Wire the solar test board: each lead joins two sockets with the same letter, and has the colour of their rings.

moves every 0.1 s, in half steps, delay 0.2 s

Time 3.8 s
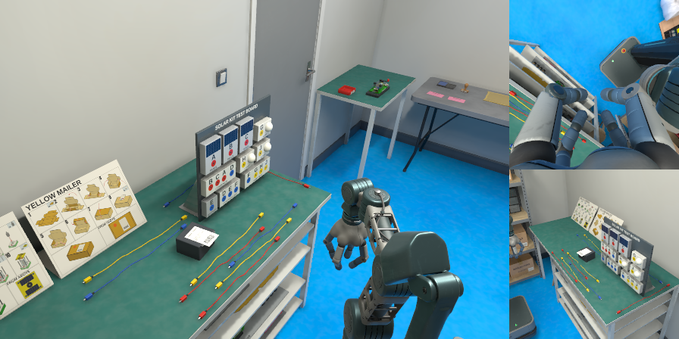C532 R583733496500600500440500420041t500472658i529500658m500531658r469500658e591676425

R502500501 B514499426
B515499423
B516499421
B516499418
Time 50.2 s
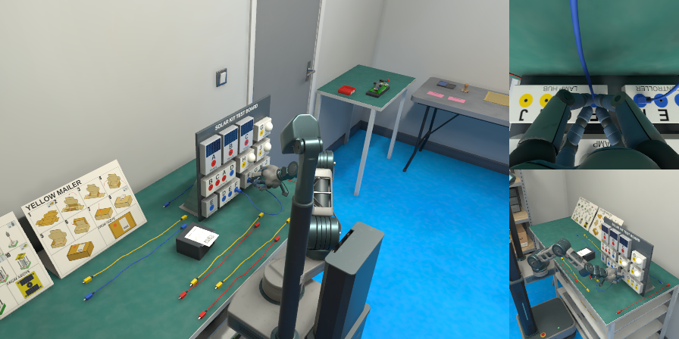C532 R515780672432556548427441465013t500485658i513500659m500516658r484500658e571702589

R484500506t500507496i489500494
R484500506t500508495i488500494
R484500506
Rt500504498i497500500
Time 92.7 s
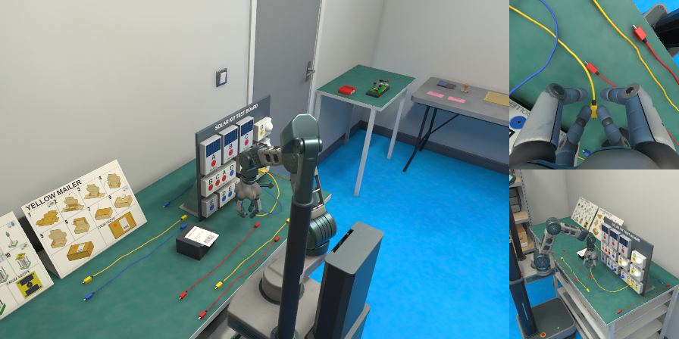C532 R508777610497600500438498422028t500472658i528500658m500518659r481500659e548680561

R595476470497534497500
R599480481497530492500
R602482490498528490500
R601486501496524488500
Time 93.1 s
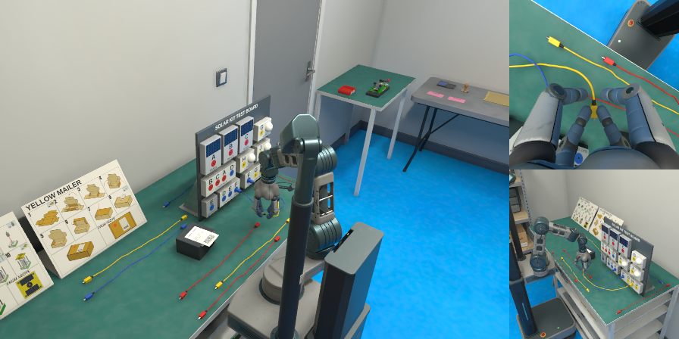C532 R527771603497600501420498440028t500472658i528500658m500518659r481500659e561675548

R602486510496522488500
R601484523496520488500
R598484530496516488500
R594482539498514490500
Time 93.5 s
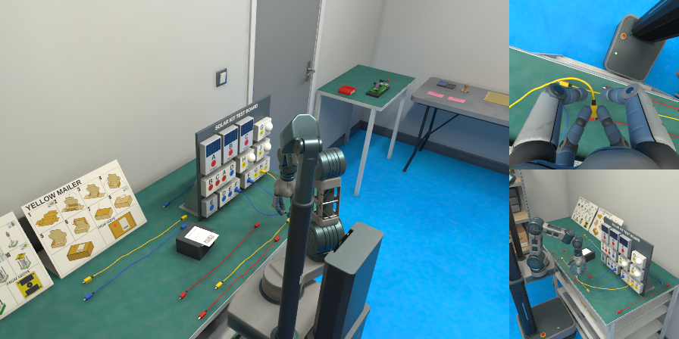C532 R548768603505600499411503455028t500472658i528500658m500518659r481500659e567674542

R589476546498516495500e514512528
R584466553500516500500
R575456555503516503500
R549440559508518512500
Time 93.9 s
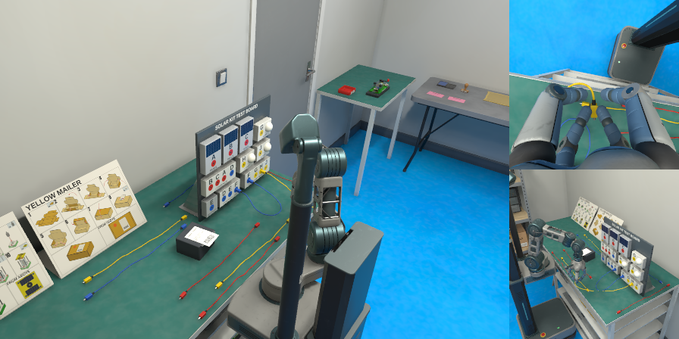C532 R568763612509600495406506465028t500472658i528500658m500518659r481500659e570676546

R525426560512520518500
R502422553515518521500
R483428545517516522500
R463432541518514525500
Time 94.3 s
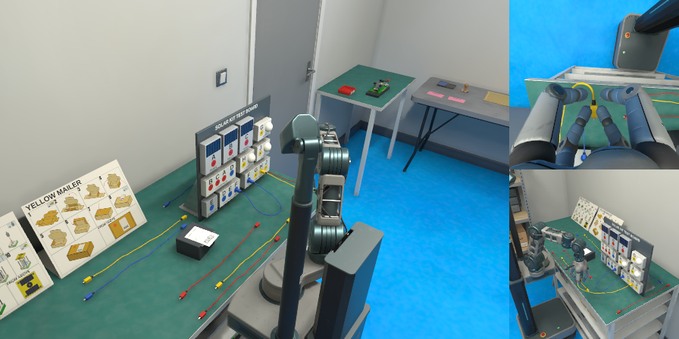C532 R577750624498600501402499478028t500472658i528500658m500518659r481500659e574677551

R447436539519512527500
R428454537519510527500
R413474537519508527500
R405498536517504527500
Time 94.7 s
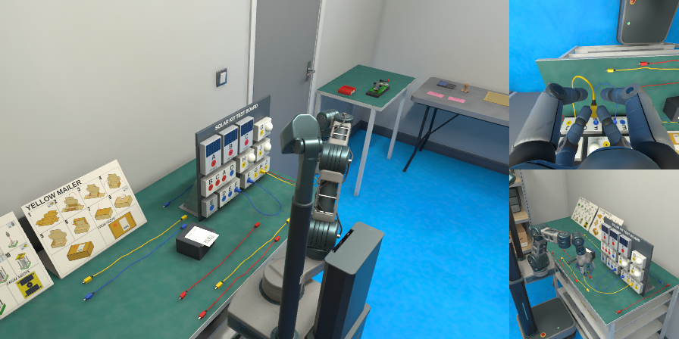C532 R569736633483597515402485487028t500472658i528500658m500518659r481500659e576678557

R405520536517502522500
R407540537513498516500
R411550532511496511500
R414558534507494509500
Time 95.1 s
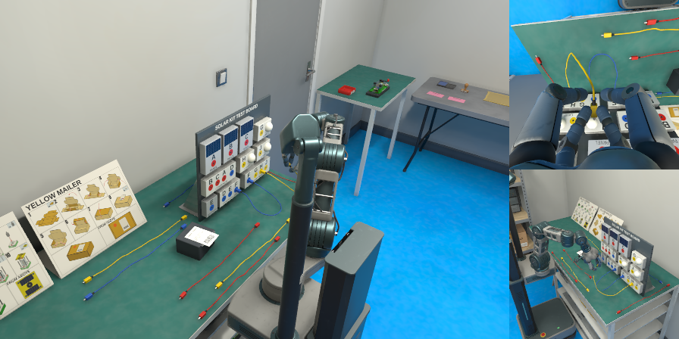C532 R550737641468591527405470487028t500472658i528500658m500518659r481500659e572677556

R418562535506494507500
R418560540505494504500
R419558542505492504500
R423550544
